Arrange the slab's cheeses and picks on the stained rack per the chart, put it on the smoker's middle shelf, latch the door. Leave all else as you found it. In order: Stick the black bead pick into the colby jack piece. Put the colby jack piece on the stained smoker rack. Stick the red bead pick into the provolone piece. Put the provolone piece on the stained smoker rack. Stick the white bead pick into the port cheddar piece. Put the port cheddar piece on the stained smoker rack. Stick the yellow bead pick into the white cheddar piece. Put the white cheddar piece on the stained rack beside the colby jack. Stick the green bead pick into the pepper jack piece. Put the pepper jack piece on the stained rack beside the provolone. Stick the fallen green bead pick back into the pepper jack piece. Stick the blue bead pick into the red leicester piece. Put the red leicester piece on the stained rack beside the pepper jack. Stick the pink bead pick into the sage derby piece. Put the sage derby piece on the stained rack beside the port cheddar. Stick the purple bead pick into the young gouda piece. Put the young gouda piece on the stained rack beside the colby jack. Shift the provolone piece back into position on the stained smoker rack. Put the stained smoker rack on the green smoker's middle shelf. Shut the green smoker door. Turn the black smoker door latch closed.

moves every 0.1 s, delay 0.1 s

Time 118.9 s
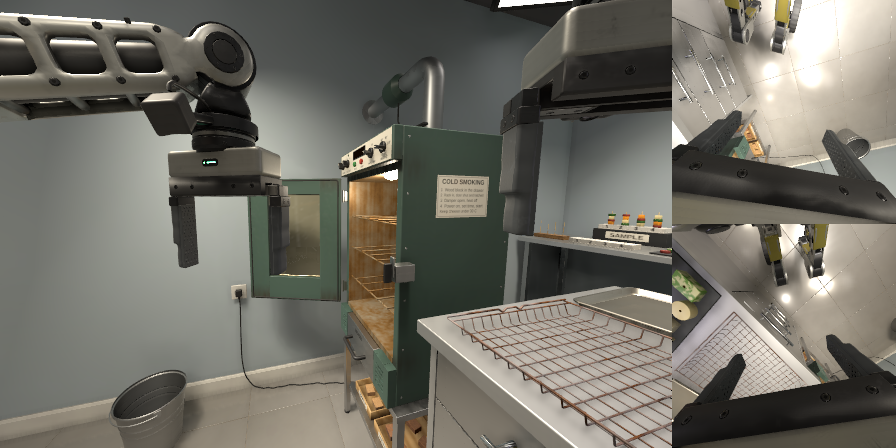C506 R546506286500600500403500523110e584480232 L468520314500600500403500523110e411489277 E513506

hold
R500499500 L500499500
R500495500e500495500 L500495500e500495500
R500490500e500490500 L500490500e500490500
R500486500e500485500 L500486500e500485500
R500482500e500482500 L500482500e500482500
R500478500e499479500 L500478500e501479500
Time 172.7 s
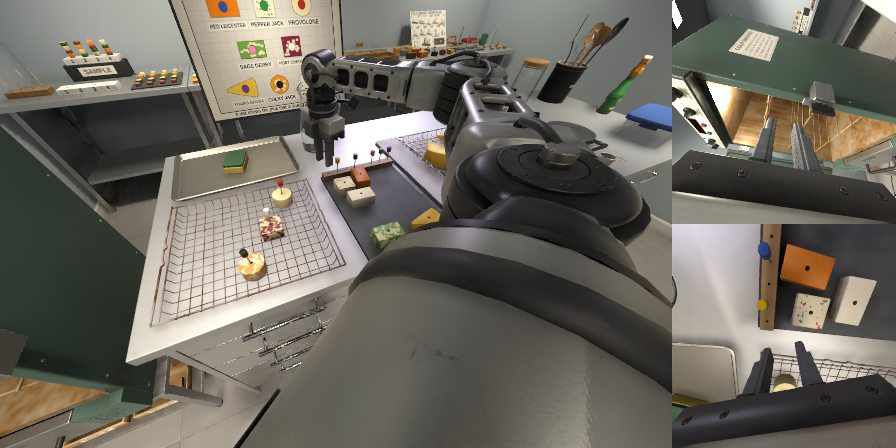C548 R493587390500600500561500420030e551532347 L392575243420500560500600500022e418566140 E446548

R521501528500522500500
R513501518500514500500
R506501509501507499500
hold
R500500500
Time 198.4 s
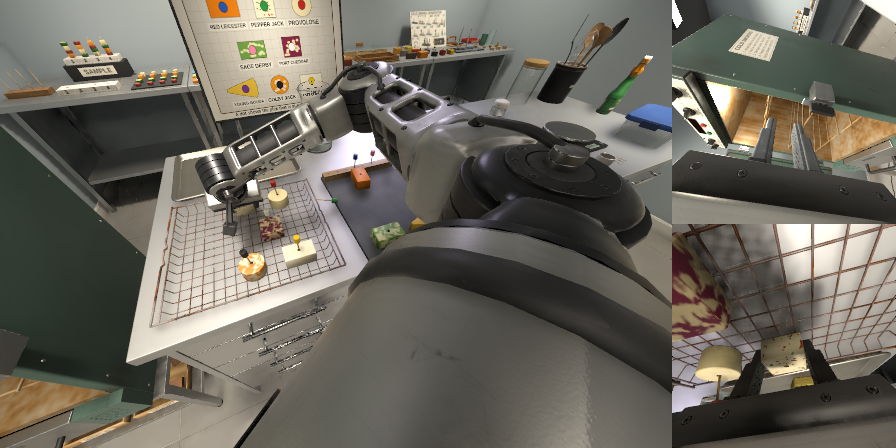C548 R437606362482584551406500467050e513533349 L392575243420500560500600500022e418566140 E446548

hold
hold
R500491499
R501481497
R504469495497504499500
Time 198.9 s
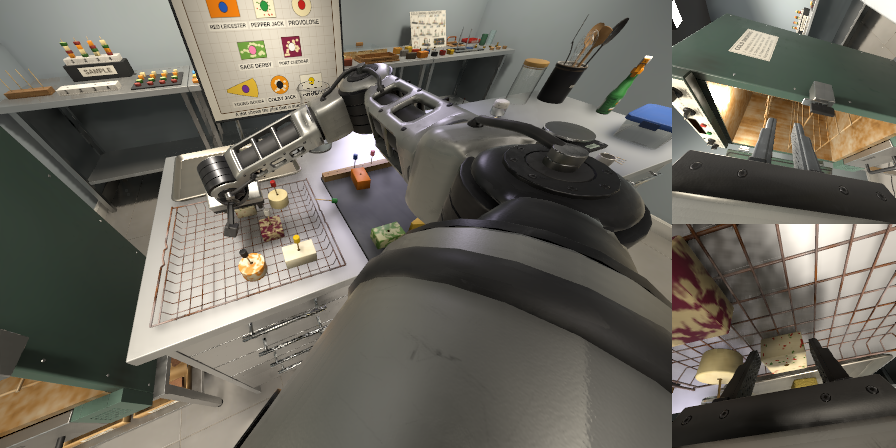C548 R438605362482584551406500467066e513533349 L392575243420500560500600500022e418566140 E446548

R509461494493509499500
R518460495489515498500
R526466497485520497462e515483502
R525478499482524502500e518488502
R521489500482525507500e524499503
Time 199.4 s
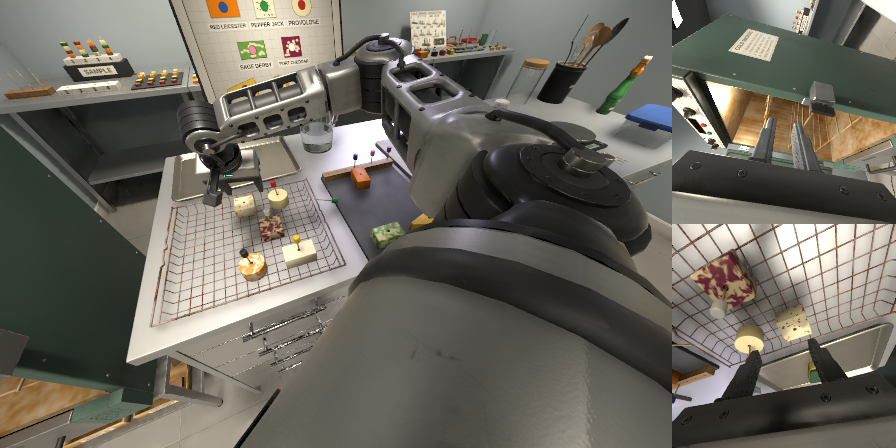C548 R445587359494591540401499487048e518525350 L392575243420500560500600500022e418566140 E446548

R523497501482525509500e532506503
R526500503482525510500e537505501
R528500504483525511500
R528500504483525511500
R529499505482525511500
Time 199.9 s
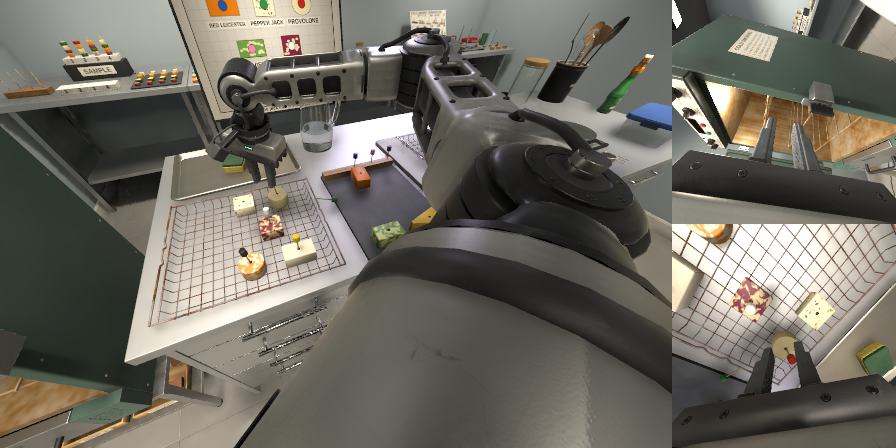C548 R458583360489599512407486535028e536525350 L392574243420500561500600500022e418566140 E446548

R529500506482525510500
R529500506482525510500
R528500505483525511500
R525501505483525511500
R523503505483524511500
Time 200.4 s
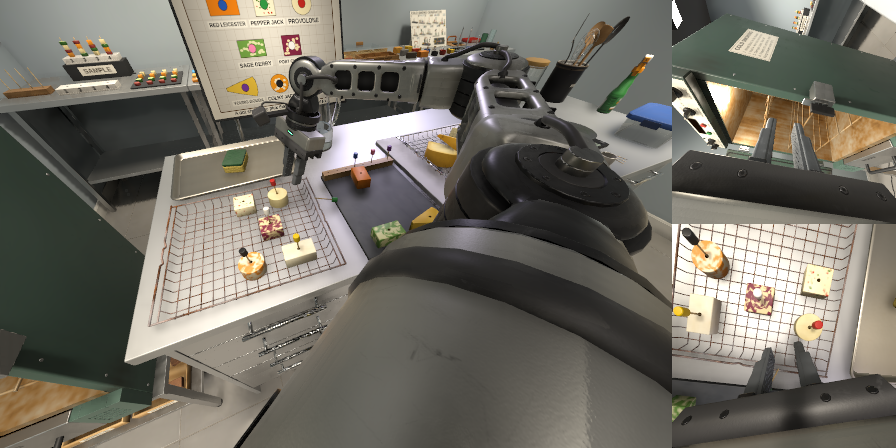C548 R473583363469595489438488577028e558529345 L392574243420500561500600500022e418566140 E446548

R525508507486522511500
R529514508490520512500
R533524509493520515500
R534531509495520516500
R527527508497516512500
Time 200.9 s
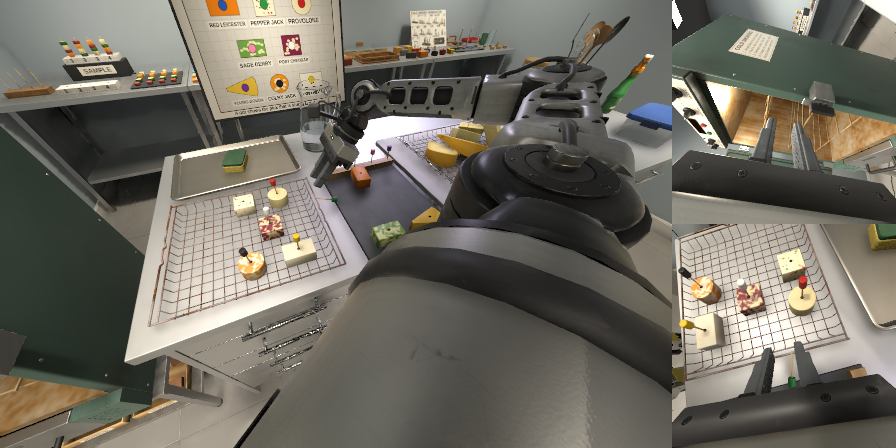C548 R488589366443581486475499597028e577530333 L392574243420500560500600500022e418566140 E446548

R517518506498510508500
R508509503499505504500
hold
hold
hold
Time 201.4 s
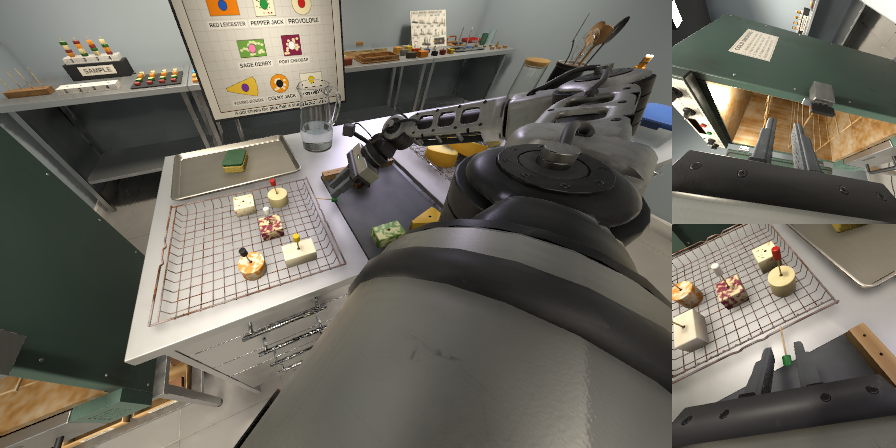C548 R496597369431572495493500600028e584530327 L392574243420500560500600500022e418566140 E446548

hold
hold
R499500499
hold
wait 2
R500507500
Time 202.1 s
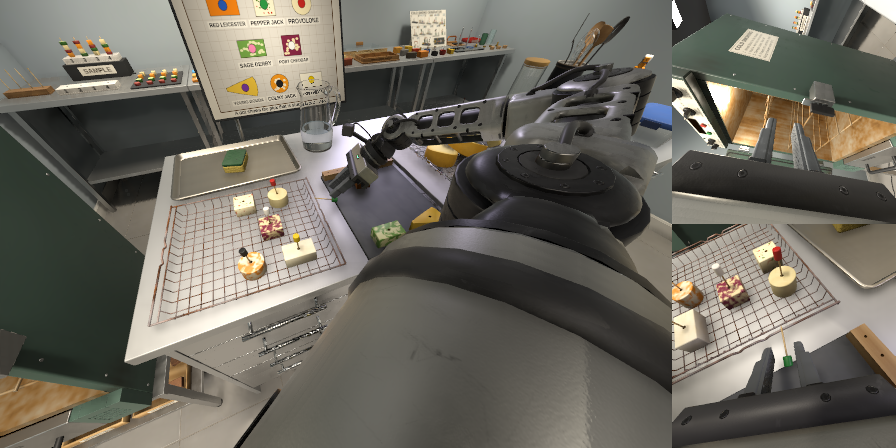C548 R496597369431572495492500600028e584530327 L392574243420500560500600500022e418566140 E446548

R501514500
R501517500
R501515500
R500510500
R500504500500500500472
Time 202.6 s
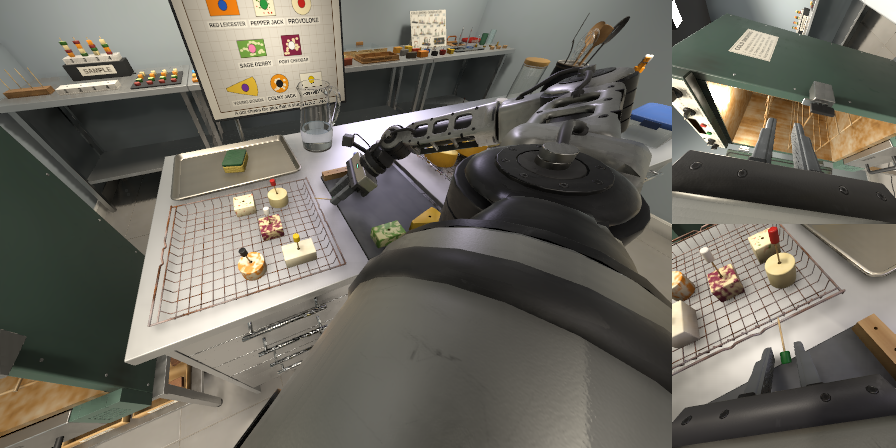C548 R496604368431572495492500600028e582530329 L392574243420500560500600500022e418566140 E446548

hold
hold
hold
R500499500
R500492500
R500484500
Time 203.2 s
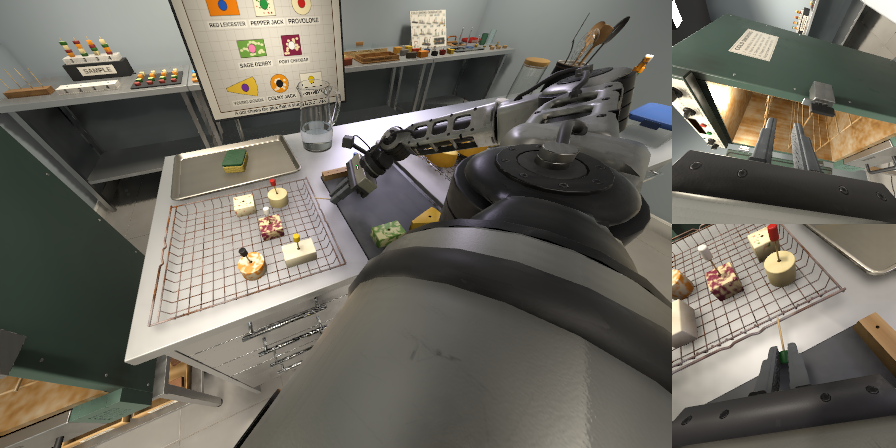C548 R496604368431572495492500600012e582530329 L392574243420500560500600500022e418566140 E446548

R497475499501497497500
R493470498502493494500
R486467496503486488500
R480466494505480482500
R477466495507478479500
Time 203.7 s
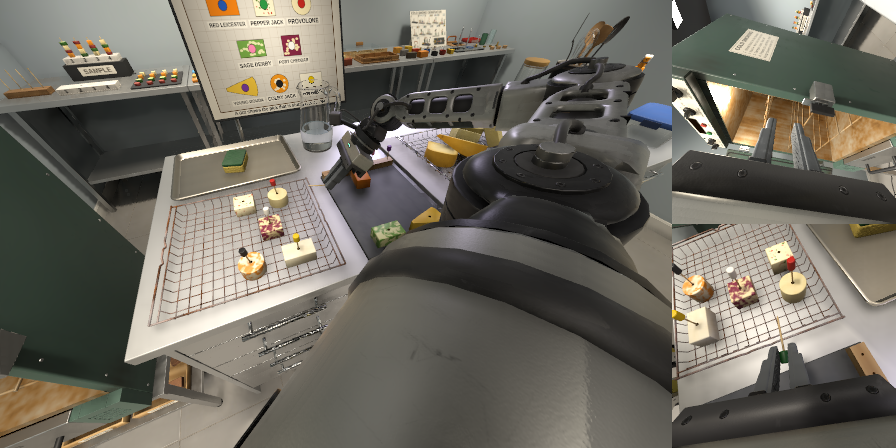C548 R492589367442581488477498597012e581529330 L392574243420500560500600500022e418566140 E446548

R475468495508478479500e457498530
R476477495510480481500e457496527
R477486496514481484500e460494521 Le501499500
R477493497518482486500
R475495498520481486500
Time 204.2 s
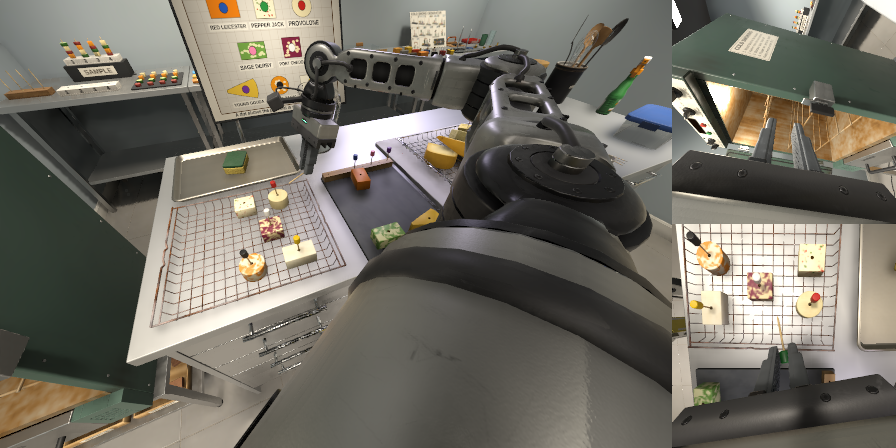C548 R480578365478597491442494581012e561529344 L392576243420500560500600500022e418566140 E446548

R473498497521481486500
R471499497522481487500
R470499497522481487500
R469498497521481487500
R468497497521481487500
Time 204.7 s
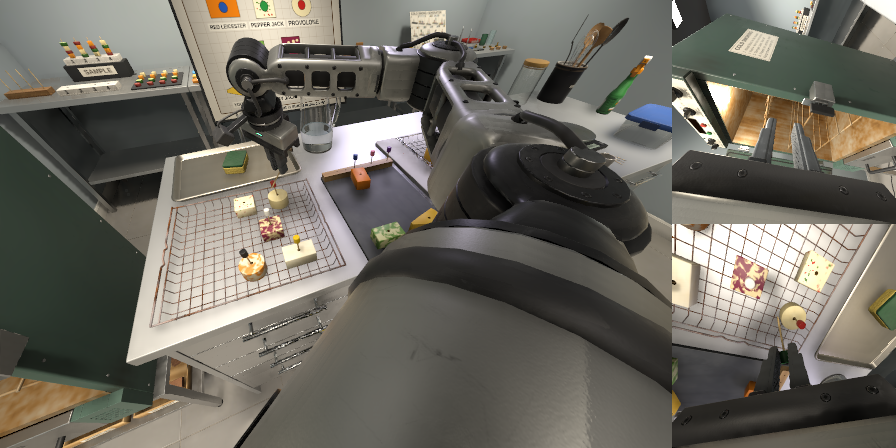C548 R464577364500596527415486551012e539526350 L392575243420500560500600500022e418566140 E446548

R469497497521481487500e454491498
R471497498522481487500
R473497499522482487500
R473502499520484489500
R473507499520487492500
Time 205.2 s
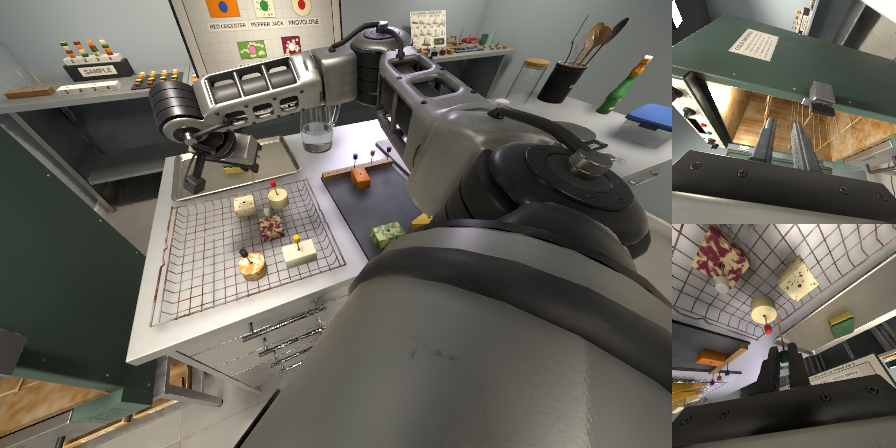C548 R448575363507577563401496515012e515523349 L392575243420500560500600500022e418566140 E446548

R473516501521490495500
R475523502521493498500
R484524501514496500500
R494520499
R499512500
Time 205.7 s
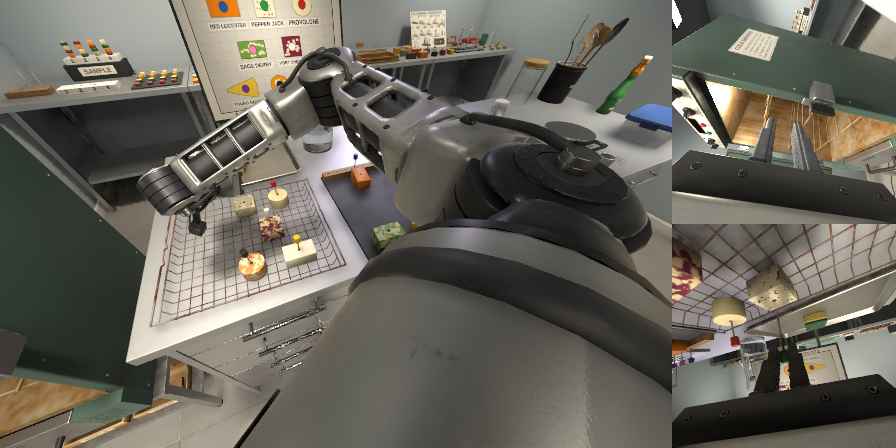C548 R437584363501553585400500501012e498528344 L392575243420500560500600500022e418566140 E446548

hold
hold
hold
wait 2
R501500500
hold
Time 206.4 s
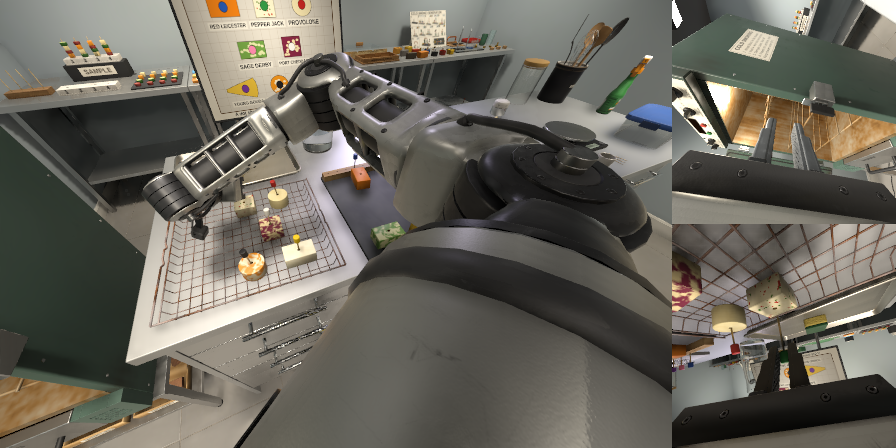C548 R437586363501553585400500501012e497529344 L392575243420500560500600500022e418566140 E446548

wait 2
R501502500
R501505500
R501508500
R500509500
R500511500
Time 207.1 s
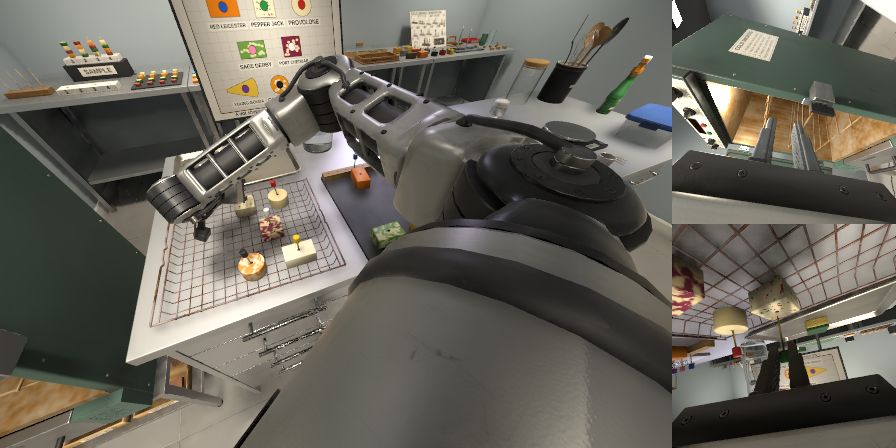C548 R437588363501553585400500501012e497530344 L392575243420500560500600500022e418566140 E446548

R500513500
R500515500
R500516500497499499515
R500510502
hold
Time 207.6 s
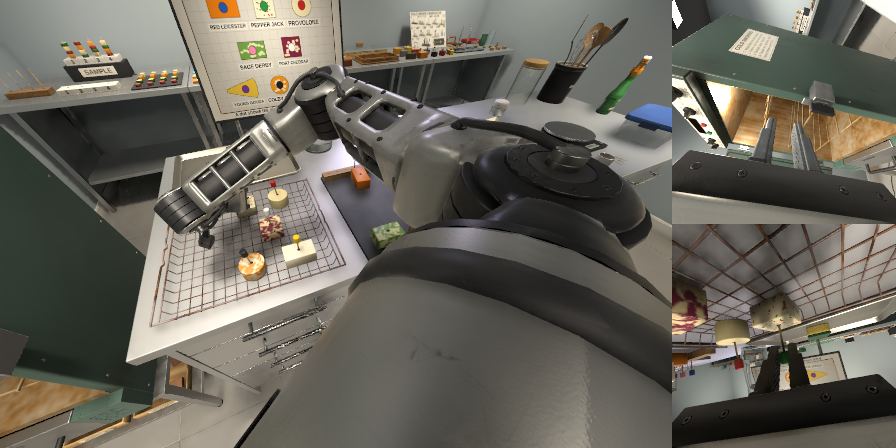C548 R437594363501553585400501501014e496533343 L392575243420500560500600500022e418566140 E446548

hold
hold
hold
hold
hold
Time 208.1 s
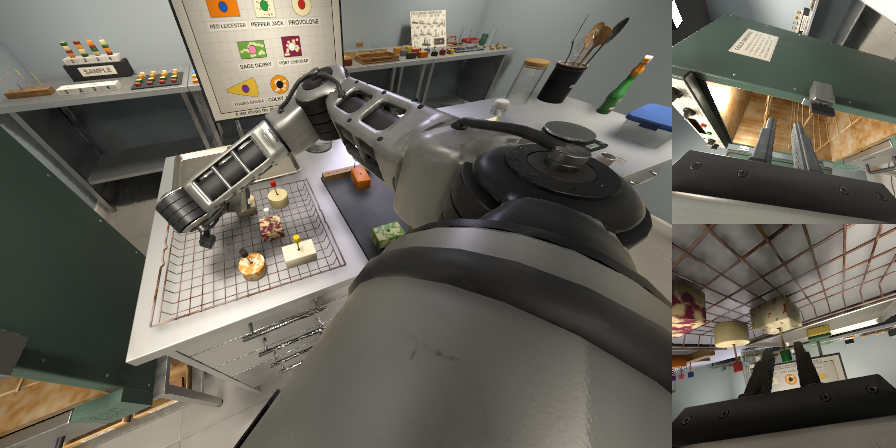C548 R437594363501554584400500501027e497533343 L392575243420500560500600500022e418566140 E446548

hold
R500492500
R501483501499501500503
R509477504493504501500
R519475508485508502500
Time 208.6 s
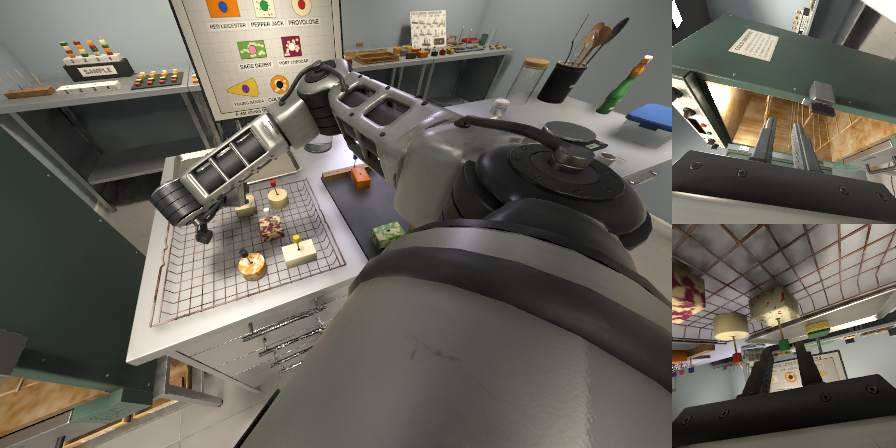C548 R438589364501555583400500502030e497531344 L392575243420500560500600500022e418566140 E446548

R531477514476513503500
R540482517469516505500
R543489519466518508500
R543495519467520510500
R543500519468521512500
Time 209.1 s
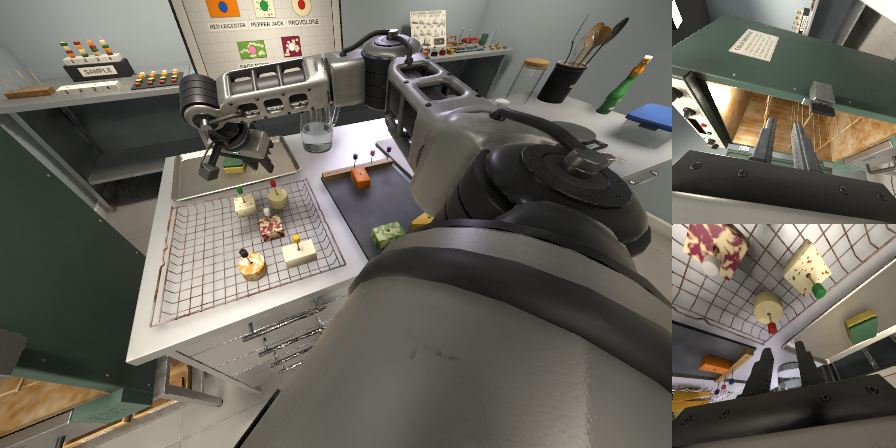C548 R456580372511589544404497529030e519525350 L392575243420500561500600500022e418566140 E446548

R544502520470521513500
R547502523477522511500
R548502526484522508500
R550504530492523504500
R553505534498523501500
